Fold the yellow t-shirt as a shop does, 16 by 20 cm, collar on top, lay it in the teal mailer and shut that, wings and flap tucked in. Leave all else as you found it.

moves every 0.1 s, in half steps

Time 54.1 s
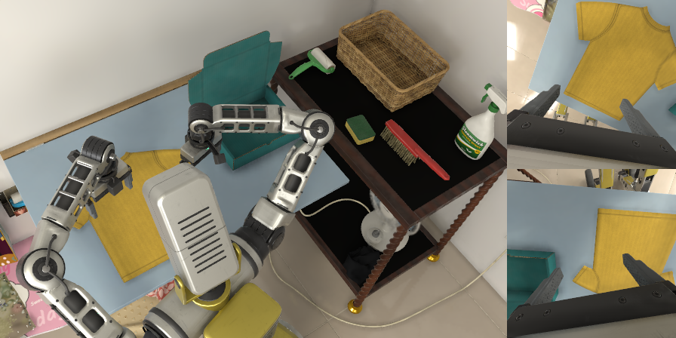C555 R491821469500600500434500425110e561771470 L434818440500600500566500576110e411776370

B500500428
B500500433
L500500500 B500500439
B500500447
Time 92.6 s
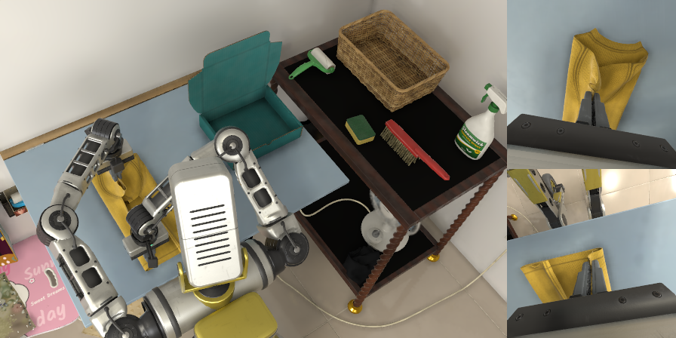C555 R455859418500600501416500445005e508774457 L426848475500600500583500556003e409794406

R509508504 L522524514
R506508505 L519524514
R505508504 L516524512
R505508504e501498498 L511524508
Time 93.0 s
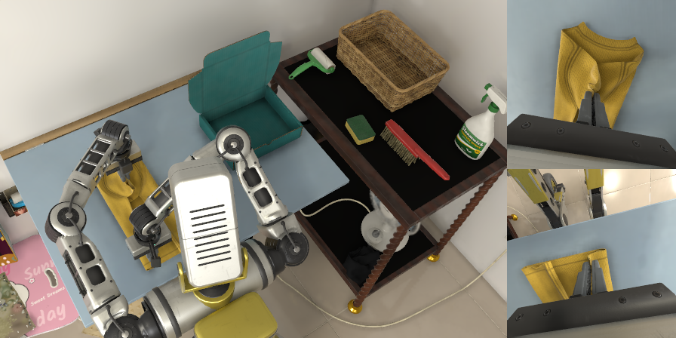C555 R457861419500600500416500445005e509774458 L431854479500600500583500556003e412797410

R503508502e501498498 L508524506
R502508501 L506524505
R502508501 L503522502
R502506501 L502520501
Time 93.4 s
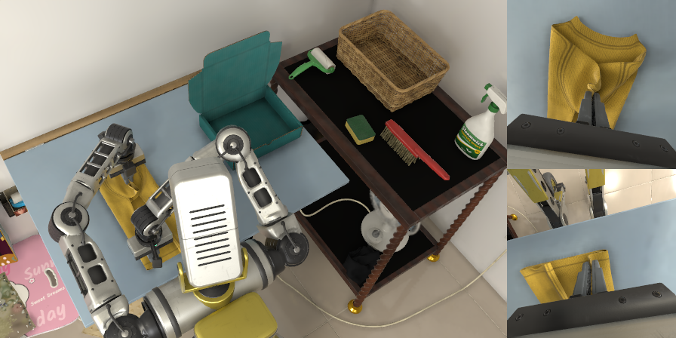C555 R457862419500600501416500445005e509774457 L432858480500600500583500556003e413800411

L500512500
L500504500
hold
hold
R503500502 L502500501
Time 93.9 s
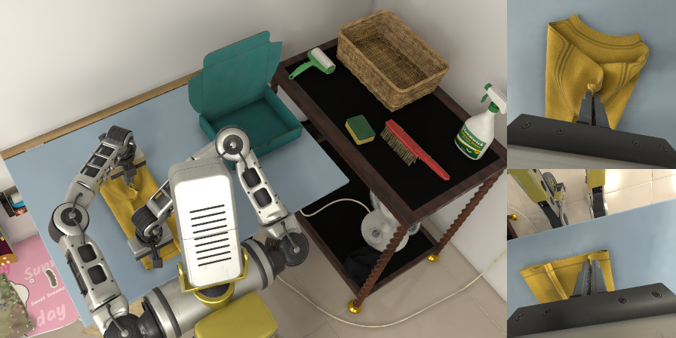C555 R457863420500600501416500445005e509774458 L432861480500600500583500556003e413801411

R508502506 L503500502
R510502507
R511500506 L503500502
R511500506
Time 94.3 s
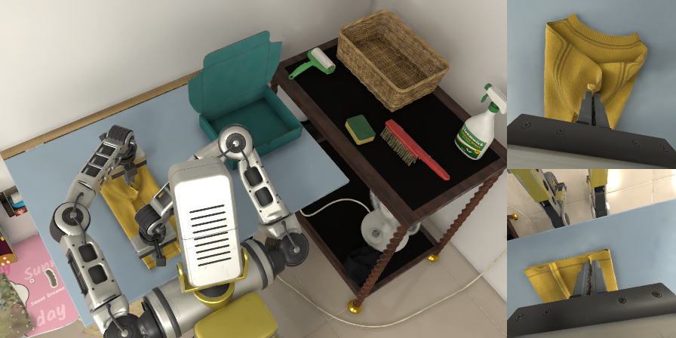C555 R460863421500600501416500445005e511774459 L433861481500600500583500556003e413801411

R511500508 L504500501
R510500507 L504500501
R511500506500500500508 L503500502500502500512
R510500507 L505500504
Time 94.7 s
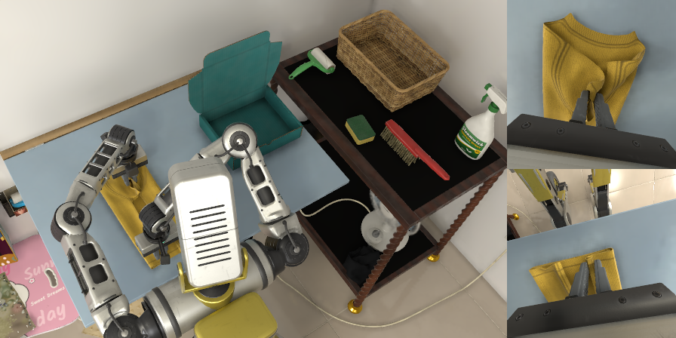C555 R462863423500600501416500445013e513774460 L434861481500600500584500555015e414801412

R508500506500500500510 L508498506500500500510
R508502506 L510498507
R508502506498500499509 L510498507500500500511
R509500504 L511500506
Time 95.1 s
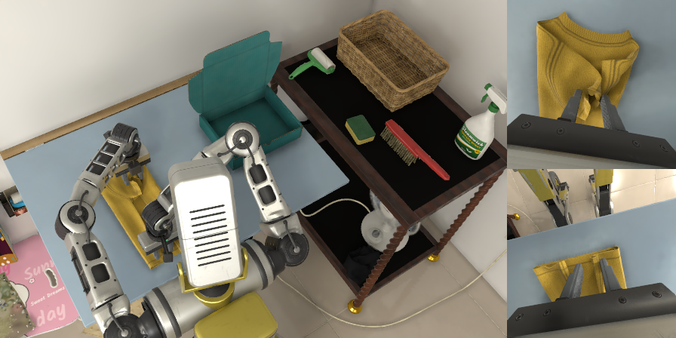C555 R464863424500600500416500445032e515774461 L436860482500600500584500555036e416801413

R509500504500500500509 L511500506500500500510
R508500506 L510498507
R510500507500500500509 L510498507500500500510
R510500507 L511498506
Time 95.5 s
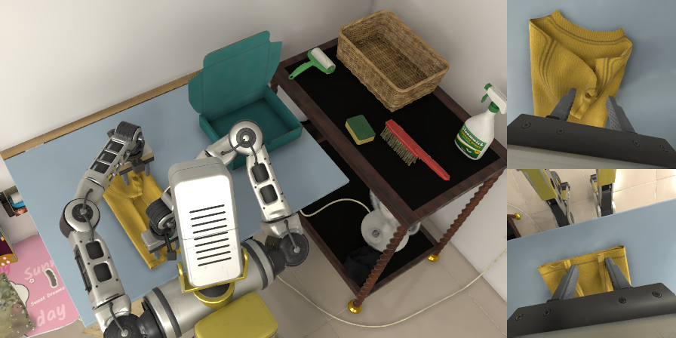C555 R466863425500600500417500445050e517774462 L438860484500600500584500555056e418802415

R508500506e507492498 L508498506
Re504492495 L505500504
hold
hold
hold
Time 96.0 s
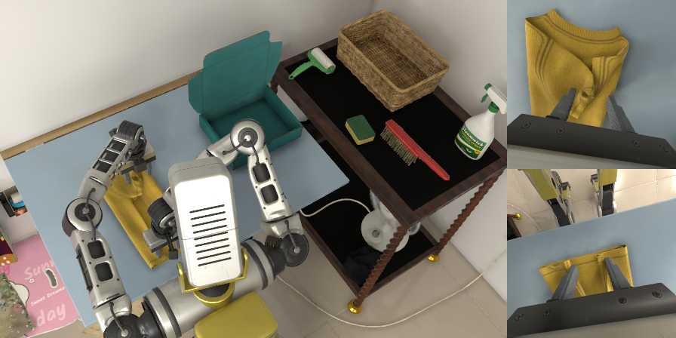C555 R467863426500600500417500445050e518773462 L439860484500600500583500555056e420802415

R503498502500500500490 L503498502500500500491
R505498504500500500490 L508498506500500500482
R508500503500500500490 L510500507
R508500503501500498487 L510500507500500500492
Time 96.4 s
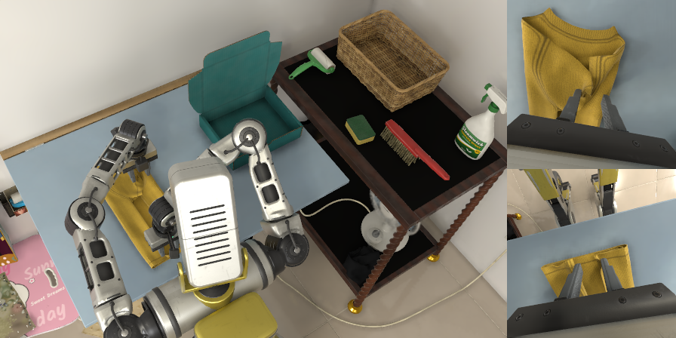C555 R468863426500600500417500445035e519773463 L440860485500600500583500555038e421802416

R508498506 L510498507
R508498506500500500493 L512498507502500501492
R508498506 L511498506
R506496505500500500503 L506494505500500500503
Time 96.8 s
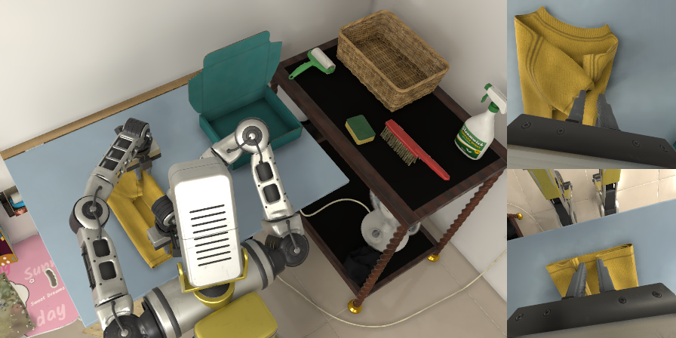C555 R469862427500600500417500445020e521772463 L443859487500600500584500555022e424802417

R505488504 L502484504
R503476502500500500503 L500474503500500500507
R502462501 L497460500
R502454501 L496454499
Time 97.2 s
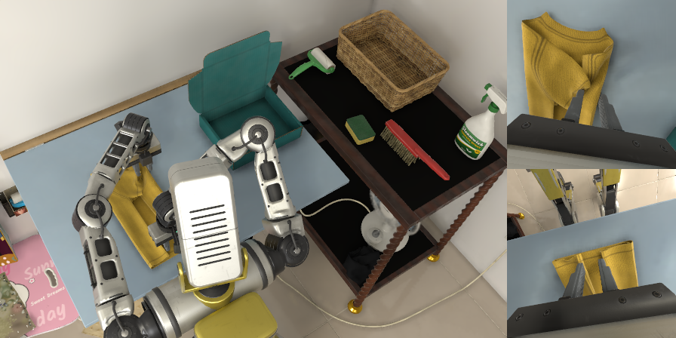C555 R470857428500600500416500445026e524771464 L443854487500600500583500555029e425800417

R500468500 L498470499
L500490500
hold
hold
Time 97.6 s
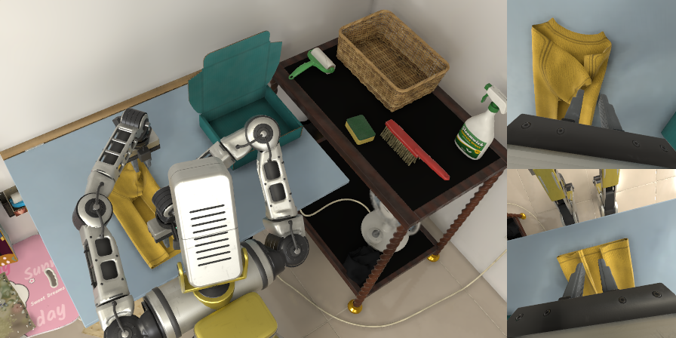C555 R470853428500600500417500445026e526770463 L443850487500600500584500555029e426798417

R515498514498514503503 L476496472501486496500e455480474
R528496526494526505500 L453494445502472494503
R531494528492530507500 L447492433503468492500
R531496528494532505500e560498510 L453494433502468491500
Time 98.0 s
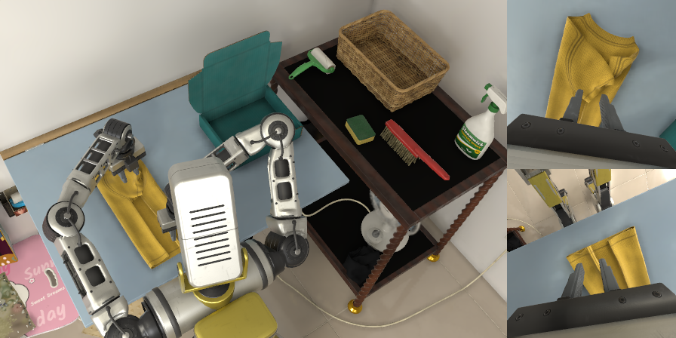C555 R476852433496600496408494462029e536770466 L434848476504600502571495570032e412794408

R528496526494532505500e556498505 L459492434500468493500
R526496522494532505504e554502505 L465494436500468493500
R523496520492532504500e549504504 L474496441500468493500
R517498518492532504500 L481498446500468493503
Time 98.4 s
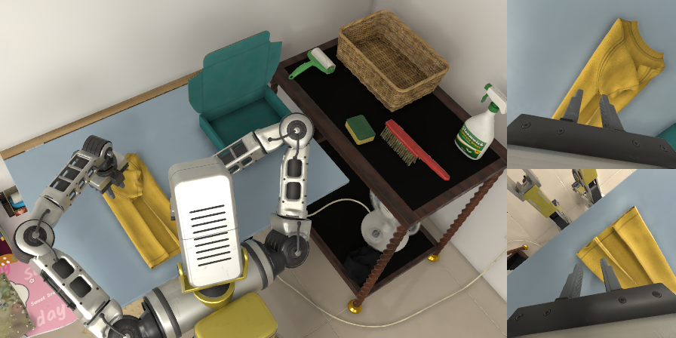C555 R481851438490599492402489486033e548771467 L427847462509600505551491585032e398791393

R513498512494530505500 L493500450500470493500
R510500507494530505500 L502500454502470491500
R505500504494534505500 L510498457502466491500
R503500502492534504503 L517500458500466490500
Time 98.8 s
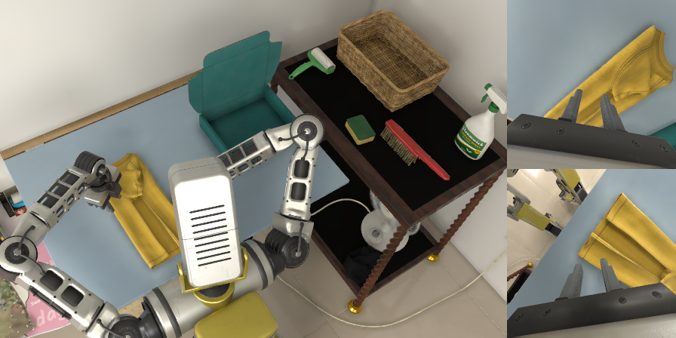C555 R483851440485598490401486508033e555771467 L427847453513599509531488594035e391790382

R502500501490534503500 L522502454500466490500
R503502500490534503500e512492491 L524504451500464490503e485490456
R502504497492534501500 L527504450500464490500e488488456
R502504497492536501500 L530506450500466490500e488494459
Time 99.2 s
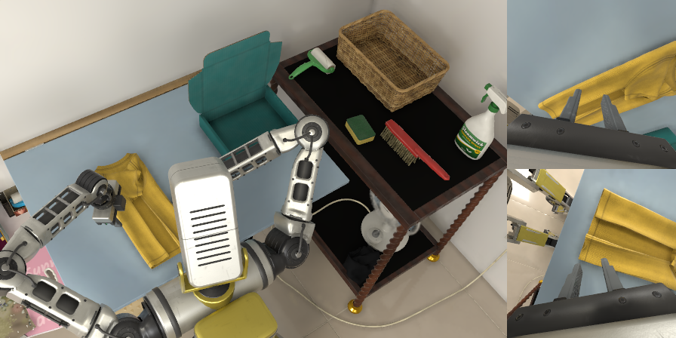C555 R484852439480597488409486538036e558770466 L433848441517597514500486599038e388788373

R501504498493536502500 L529508452498466489500e490496460
R501504498492534504503 L529508452498466489500
R502504497490534503500e514506501 L529508454500466490500
R502504497492534501500e512512507 L528506459500466490500
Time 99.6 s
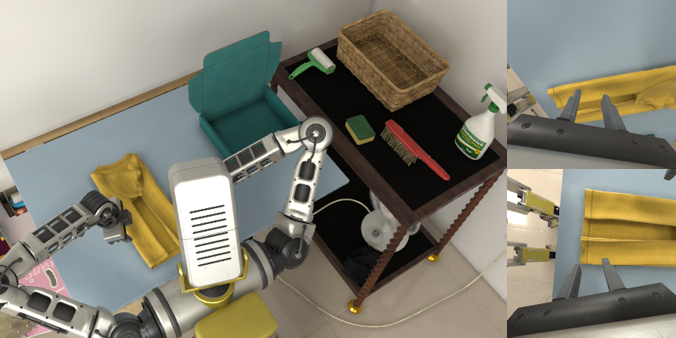C555 R484853439474596488423487562039e560770465 L440850431521596519474487596038e386787364

R501506496494526501500 L528508463499472492500
R501506496496518499500 L529510464498480496500
R501508496496516499500 L531514468497484498500
R500508493496516499500e493500502 L533514472497484498500
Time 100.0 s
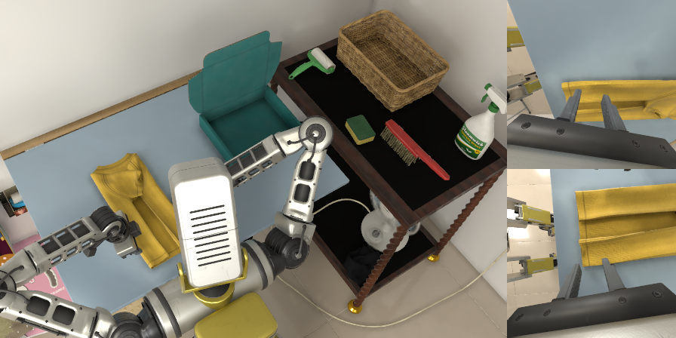C555 R484854438473595488433490574039e560770465 L447852423521596521458489590038e386786361

R499510492497516498500e490502507 L535516476498484496500
R497510490498516499500e486502505 L540518477496484495500
R496510489497516500500e486496499 L540520480497484498500
R497510490496514499500e485492496 L538518483497486498500
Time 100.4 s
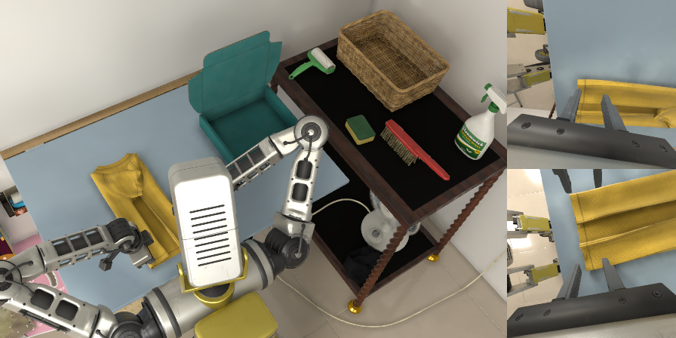C555 R483857436472595489443492582039e558770466 L455856419520596522447492584038e389782365

R499506494497508498500 L523510490
hold
L500500500500498500500
hold
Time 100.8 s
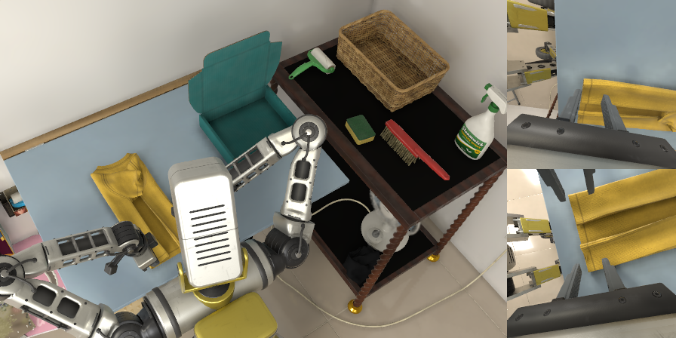C555 R483857435473596489445494583039e556769465 L457857418520595522445493583038e390781367

hold
R499516502 L502514501
R498530503 L502528501
R499530502 L500530500
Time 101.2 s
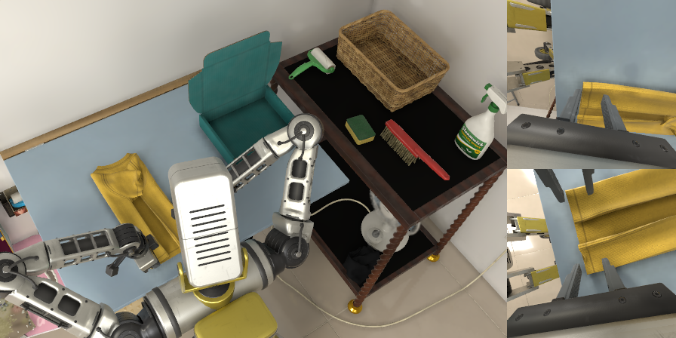C555 R483861435473596489445494583039e554770466 L457860418520596522445493583038e390782369

R499522502e487510510 L501524498
R499516502e495516514 L501516498
R499510502e499514512 L500512500
R500506500e498508506 L500508500
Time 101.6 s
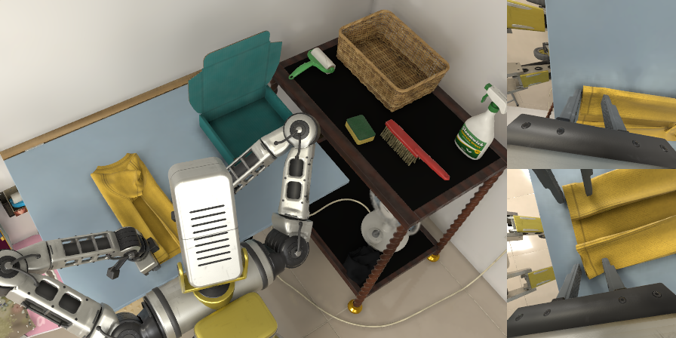C555 R483864436473596489445494583039e552772468 L457865418520595522445493583038e390783371

R500506500e498502503
Re497500500 L498504499
R500502500500502500494 L498504499500500500494
R499502502 L499502502
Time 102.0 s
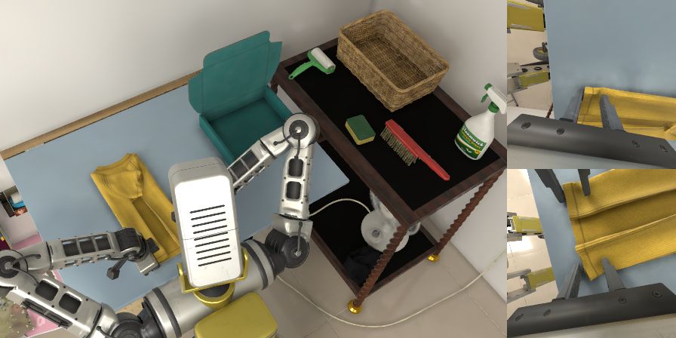C555 R483865436472596489445493583039e552772469 L457865418520595522445492583032e390784371

R498502503500500500490 L498502503498500499495
R496502505 L498504503
R496502505500500500493 L498504503500500500495
R495502506 L496504505e502496501
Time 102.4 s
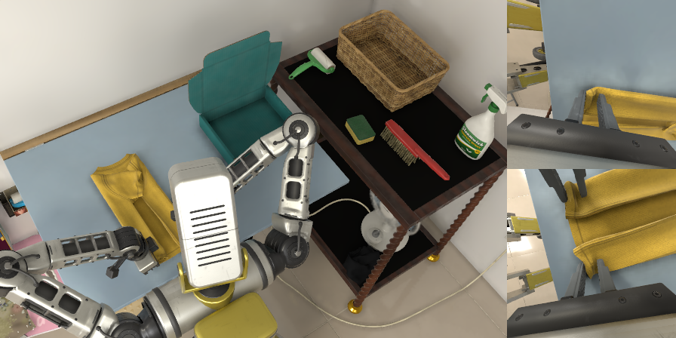C555 R482865437472595490445493583022e552773469 L457865419520595522445492583022e389784371

R496502505500500500496 L496504505498500499496e502496501
R496502505 L495504506e499500502
R498504506498500499495 L496504505500500500495e499504502
R497504508 L495504506
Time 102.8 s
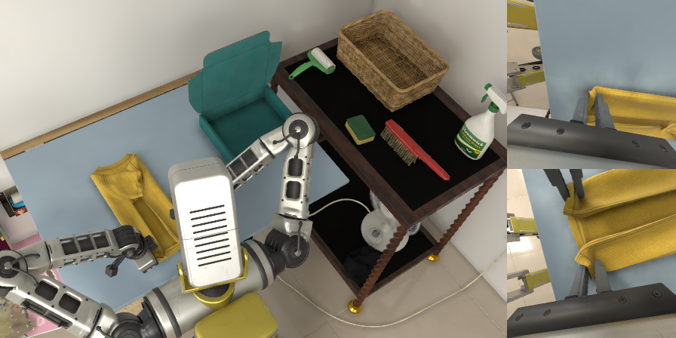C555 R481865438472595489445493583013e552773469 L456865420521595523445492583013e390783371

R496502505500500500496 L495504504497500500496
R495504506 L495504506
R496504505500500500497 L496504505500500500497
R498504506 L496504505500500500500
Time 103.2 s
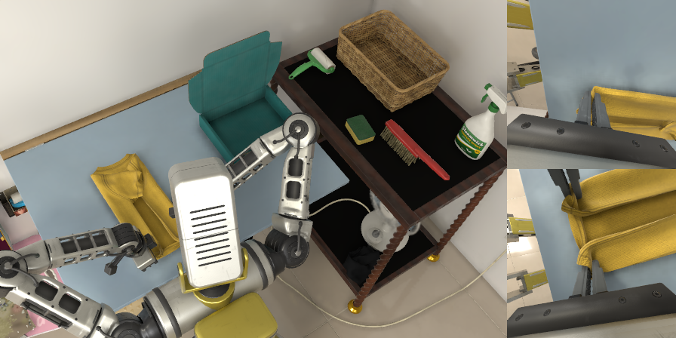C555 R481865439472595489445493583006e552774470 L455864421521595522445493583005e389784371

R499504504
R499504504 L498504503
hold
R499504502501500498509 L497504500500500500490
